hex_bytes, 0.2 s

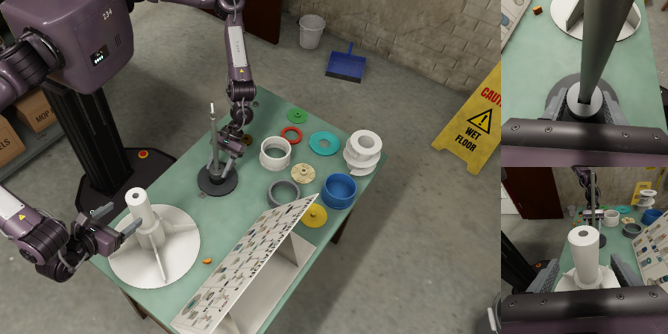R -302 938 511, 44 42 80, 88 0 -48, 81. L -87 1157 807, -39 70 -60, -84 0 54, 52. Base. Camera 1915, 2 82 58, 100 -2 0

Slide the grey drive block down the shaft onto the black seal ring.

8008008008008008004387AB800853800800800995800800800
